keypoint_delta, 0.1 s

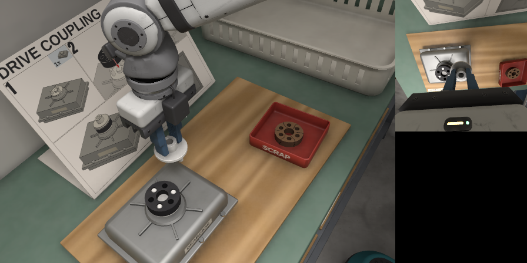R -87 435 376, 0 100 1, 63 -1 78, 23. Camera 1442, -7 74 67, 100 9 0

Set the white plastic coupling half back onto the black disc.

R485504452515500517486501481
